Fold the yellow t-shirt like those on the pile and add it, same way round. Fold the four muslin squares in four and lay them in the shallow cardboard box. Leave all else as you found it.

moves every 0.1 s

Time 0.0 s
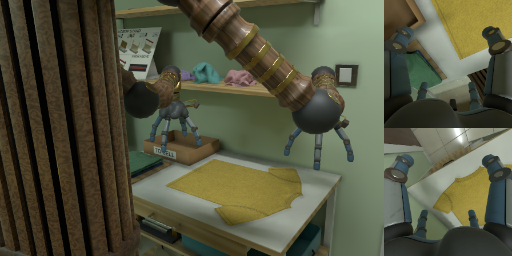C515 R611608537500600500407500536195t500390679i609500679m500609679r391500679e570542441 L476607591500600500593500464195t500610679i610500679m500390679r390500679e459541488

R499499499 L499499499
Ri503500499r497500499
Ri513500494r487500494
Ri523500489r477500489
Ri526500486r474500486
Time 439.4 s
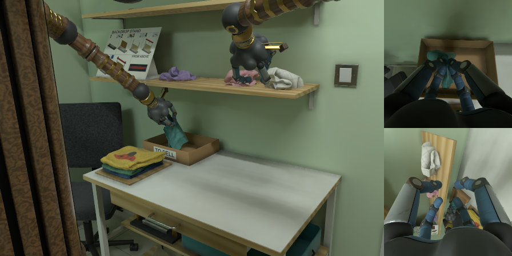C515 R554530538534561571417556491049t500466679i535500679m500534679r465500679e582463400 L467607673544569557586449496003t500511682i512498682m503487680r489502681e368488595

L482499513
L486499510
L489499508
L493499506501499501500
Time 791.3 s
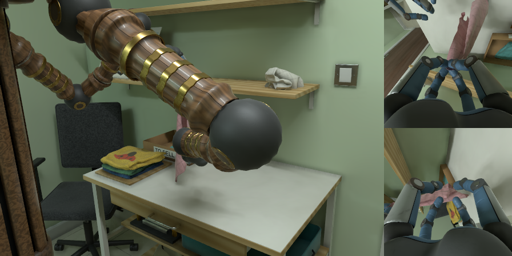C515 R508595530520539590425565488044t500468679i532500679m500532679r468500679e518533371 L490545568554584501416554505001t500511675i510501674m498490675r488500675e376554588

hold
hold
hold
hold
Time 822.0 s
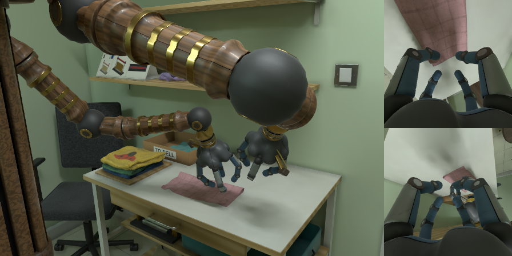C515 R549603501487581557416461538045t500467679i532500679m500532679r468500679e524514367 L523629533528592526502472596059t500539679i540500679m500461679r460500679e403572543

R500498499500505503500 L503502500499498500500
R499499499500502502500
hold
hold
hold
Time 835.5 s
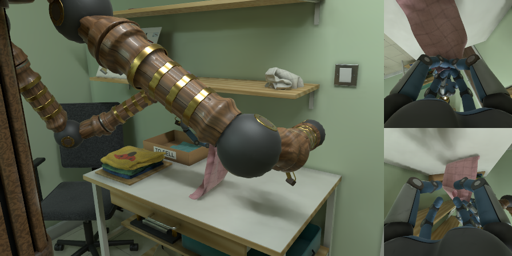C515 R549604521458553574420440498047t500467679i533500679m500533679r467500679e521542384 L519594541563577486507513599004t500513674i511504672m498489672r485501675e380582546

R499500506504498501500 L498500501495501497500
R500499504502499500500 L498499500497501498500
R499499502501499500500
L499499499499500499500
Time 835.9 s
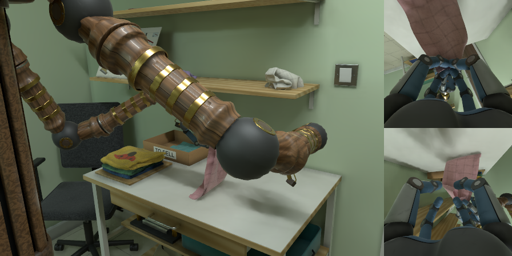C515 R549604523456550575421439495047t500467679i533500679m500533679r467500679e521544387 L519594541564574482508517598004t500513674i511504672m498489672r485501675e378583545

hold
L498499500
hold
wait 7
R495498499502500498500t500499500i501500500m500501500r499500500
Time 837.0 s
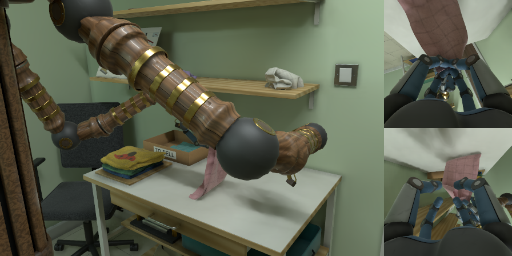C515 R549604523456550575421439495047t500467679i533500679m500533679r467500679e521544387 L519594541565574482508517598004t500513674i511504672m498489672r485501675e377583545

R492497498504500495500t500498500i502500500m500502500r498500500
R489497497506500492500
R487496496507500490500i502500500m500502500r498500500
R486497498508501490500t500499500
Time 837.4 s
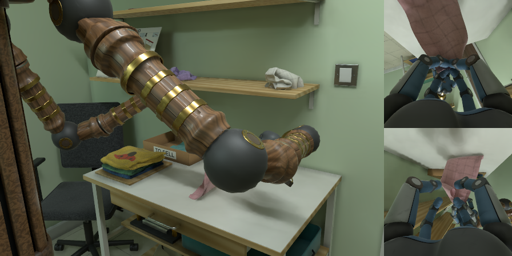C515 R546603522462548579415449490050t500465679i535500679m500535679r465500679e514549382 L519594541565574482508517598004t500513674i511504672m498489672r485501675e377583545

R487497500508501489500t500499500i502500500m500502500r498500500e479513490
R488497501508500489500t500499500e481513492
R488498502508500490500t500499500e480515495
R489498504507500490500t500499500
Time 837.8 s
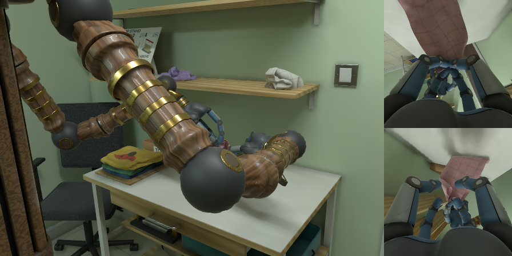C515 R541602522470543585408465485053t500464679i537500679m500537679r463500679e504555377 L519594541565574482508517598004t500513674i511504672m498489672r485501675e378584545

R488498506506500490500
R488499508505501491500
R489499509504502492500
R488499510503501492500e491507501
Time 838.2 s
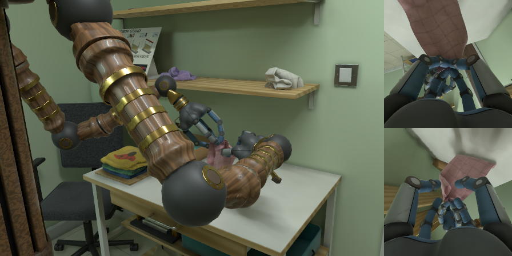C515 R537602526477540589403480484054t500463679i537500679m500537679r463500679e496560376 L519594541565574482508517598004t500513674i511504672m498489672r485501675e378583545

R489499510503501493500e497502500
R490499510503501494500e500499500
R493499510503501494500e501499501
R495500510e506498503
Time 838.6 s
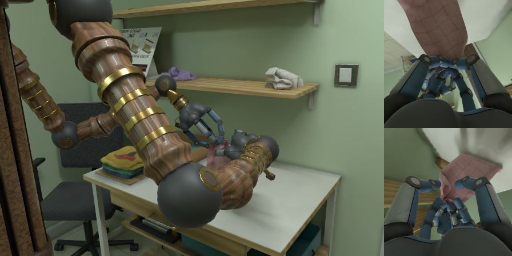C515 R533602530482537591402490485054t500463679i537500679m500537679r463500679e496560376 L519594541565574482508517598004t500513674i511504672m498489672r485501675e378583545

R497501511500501499500e513496505
R499502512e517493507
R500502513e515496510
R502503512e510501511
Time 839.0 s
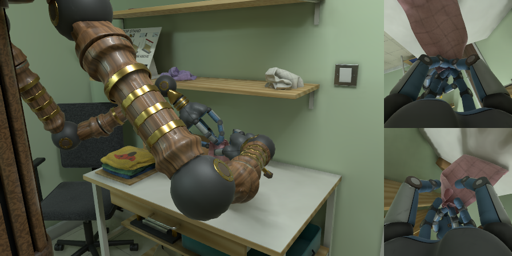C515 R533603536483538591402491485054t500463679i537500679m500537679r463500679e502558379 L519594542565574482508517598004t500513674i511504672m498489672r485501675e378583545

R502503510e506503511
R502502507e504503509
R501500505e503502507
R500500503e502502505
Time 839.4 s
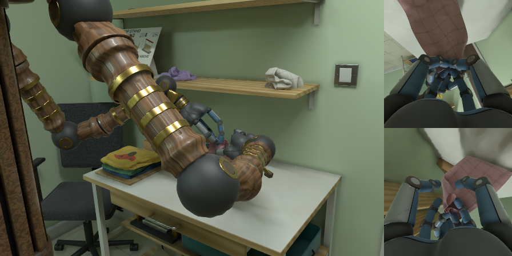C515 R534604540483538591402491485054t500463679i537500679m500537679r463500679e503559382 L519594541565574482508517598004t500513674i511504672m498489672r485501675e378583545

Re501501503
hold
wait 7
R498498499t500501500i499500500m500499500r501500500
R497498499t500503500i497500500m500497500r503500500
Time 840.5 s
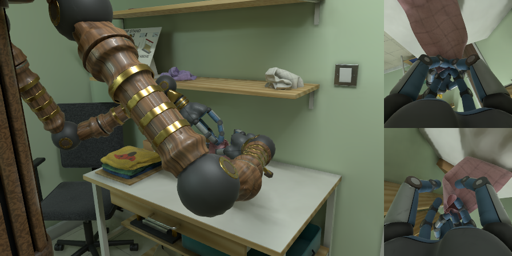C515 R534604540483538591401491486054t500463679i537500679m500537679r463500679e503559382 L519594541565574482508517598004t500513674i511504672m498489672r485501675e378583545

R496498500t500504499i495500498m500494498r505500498
Rt500502500i498500500m500498500r502500500
hold
R498499500
Rt500501500
Rt500505498i494500497m500493497r507500497
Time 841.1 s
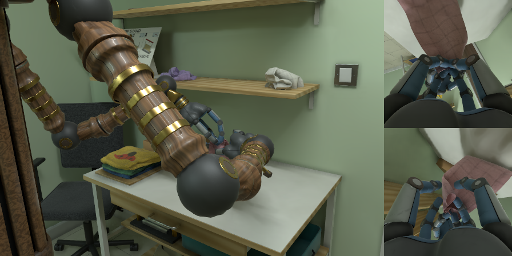C515 R534604540483538591401491486048t500466679i534500679m500534679r466500679e503559382 L519594541565574482508517598004t500513674i511504672m498489672r485501675e378583545

Rt500502500i498500500m500497500r503500500
Rt500503499i495500498m500495498r505500498
Rt500507497i490500496m500490496r510500496
Rt500501500i500501500m500499500r501500500
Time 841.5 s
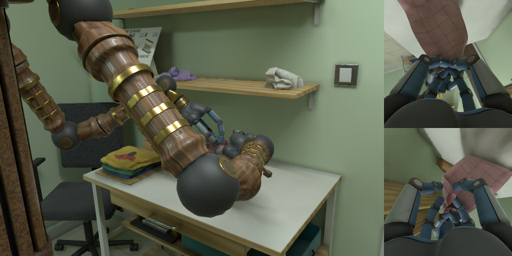C515 R533604540483538591401491486036t500472677i528500676m500527677r473500677e503559382 L519594541565574482508517598004t500513674i511504672m498489672r485501675e378583545

Rt500503499i495500498m500495498r505500498
Rt500497502i504500503m500504503r496500503
Rt500500501i500500501m500500501r500500501
Rt500507497i490500496m500490496r510500496
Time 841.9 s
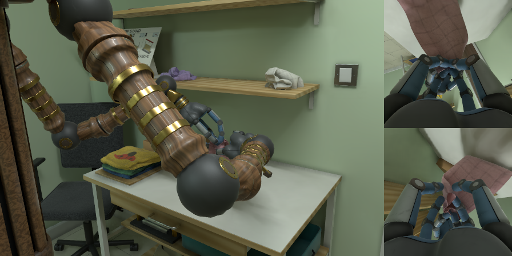C515 R533604540483538591401491486035t500472678i527500677m500527678r473500678e503559382 L519594541565574482508517598004t500513674i511504672m498489672r485501675e378583545

Rt500499500i501500500m500501500r499500500
Rt500504499i494500498m500494498r506500498
Rt500510495i486500493m500486493r514500493
Rt500520489i474500484m500473484r527500484
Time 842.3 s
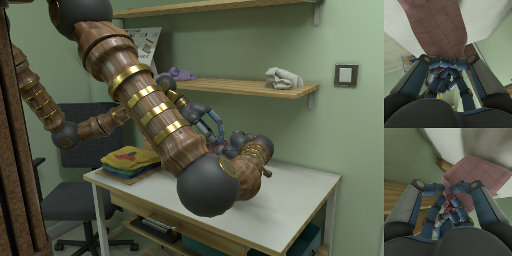C515 R534604540483538591401491486019t500479675i519500674m500518674r482500674e503559382 L519594541565574482508517598004t500513674i511504672m498489672r485501675e378583545

Rt500515492i479500488m500479487r521500487
Rt500507497i487501493m500486492r513502492
Rt500508496i483501490m499483489r516503490
Rt500510495i482501489m499481488r517503490
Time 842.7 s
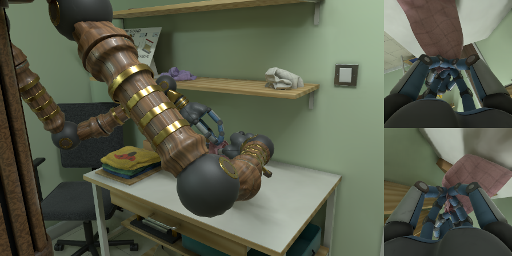C515 R533604540483538591401491486007t500486672i514500672m501513672r489497671e503559382 L519594541565574482508517598004t500513674i511504672m498489672r485501675e378583545

Rt500510494i481501488r517503489
Rt500510494m499480487r518503489
Rt500511494i480500488m499479487
Ri480500487
Ri479500487r518503488
Rt500512493i479500486m499478486r519503488
Rm499478485r519503487
Ri478500485r520503487
Rt500513492
Rm499477485
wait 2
R498496500500500499500i477501485 L498497501503501499500
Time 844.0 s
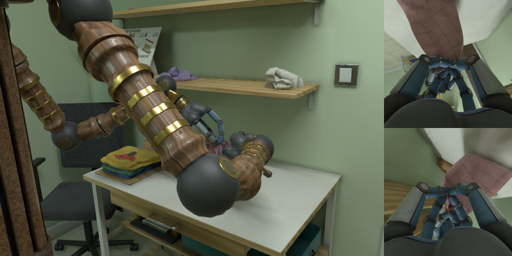C515 R533604540483538591401491486006t500487674i513499674m501513674r489496673e503559382 L519594542565574482508517598004t500513674i511504672m498489672r485501675e378583545

R498493500500500498500r521504486 L497495502505503499500
R497490501499500497500 L495493503507504499500
R497488503499501497500m499477484 L495492505509505498500
R496487503499501497500e514486498 L494492506510506497500
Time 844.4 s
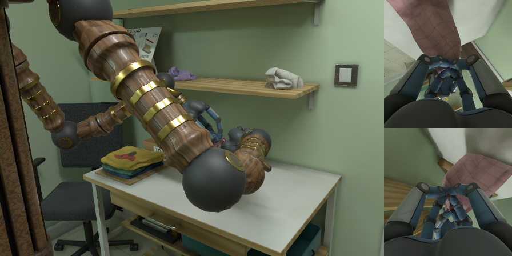C515 R533600541486539591401495486006t500487674i513499674m501513674r489496673e506556381 L517591544565574487515504599004t500513674i511504672m498489672r485501675e377583546

R495487503499501496500t500514491e515484497 L494491506510506497500
R495487503499501496500e513486499 L494491506510506498500
R496487504499501497500e512488500 L493491506510506498500
R495487504499501497500e512489501 L493492506510506497500
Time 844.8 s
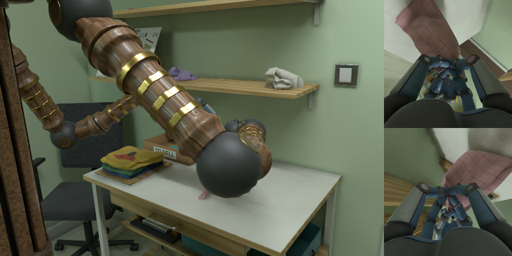C515 R532594542489542590401500488006t500487674i513500674m501513674r489497673e512549379 L515588546567574492524488596004t500513674i511504672m498489672r485501675e375583547

R494487504499501496500e510490501 L493492507510505497500
R494487504499500496500e507493502 L493491507510505497500
R494486505499500496500e505497503 L493491507510506498500i479496486
R494487505499501496500e502501504 L493492507510506498500
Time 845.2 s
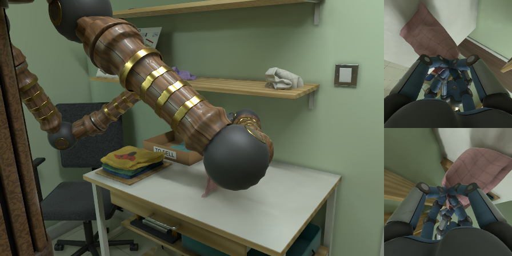C515 R530589544492544590401506489006t500487674i513500674m501513674r489497673e515545380 L512584550569572498532473591004t500513674i511504672m498489673r485500675e373584547

R493487505499501497500e500504504 L492492508510506497500
R493487505499501497500e498506505 L492491507510506497500
R493488505499501496500 L492491507510506498500
R493488505499501496500 L492491508510505498500
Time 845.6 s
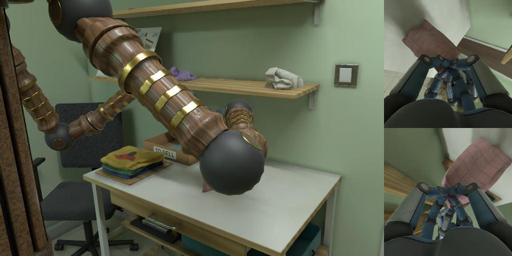C515 R527584547496545589401511490006t500487674i513500674m501513674r489497673e514548381 L510580553571570502539458582004t500513674i511504672m498489673r485500675e370585547

R493488506499501497500 L492492509510505497500
R493487506499501497500 L492492509510506497500
R493487506499501496500 L491491509511506498500
R493488506499500496500 L491492508511505500500r526500483
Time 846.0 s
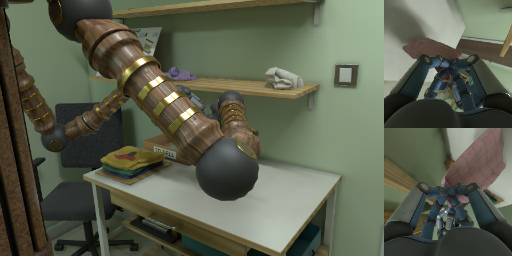C515 R525579549500547588402516491006t500487674i513500674m501513674r489497673e512552384 L506577557574567507544444570004t500513674i511504672m498489673r485500675e367586547

R493488505499500496500 L491492508511504501500e498497510
R492488506499501496500 L491491509511504501500
R491488507499501496500 L490491510511504501500
R491488507499501496500 L490491510511504501500
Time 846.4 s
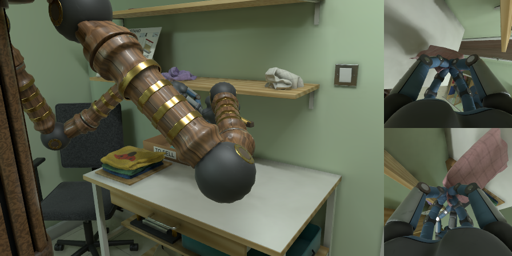C515 R522574552503548587403522492006t500487674i513500674m501513674r489497673e511556388 L503573562573567514550434556004t500513674i511504673m498489673r486500675e365585550

R491488507500501496500 L490492510511504501500r526500482
R491488507500500497500m499476483 L490492510511503502500
R490487508499500497500 L489491510511503502500
R490488508499501496500 L489491511511504501500
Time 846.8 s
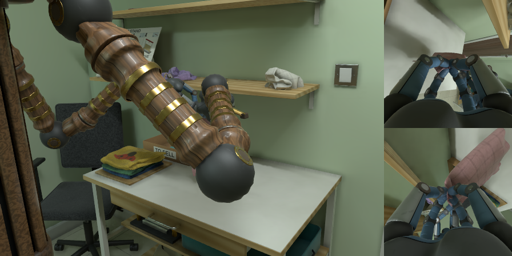C515 R518569556506549587404527492006t500487674i513500674m501513674r489497673e512558393 L499570566572566521554427541004t500513674i511504673m498489673r486500675e363584552

R489488508499501496500 L489492511511504501500
R489488508499501496500e500508516 L488492512511504501500
R489488509500501496500e500508517 L488492512511504501500e491495514
R488488509500501496500e502506518 L488491513511504501500e488490524
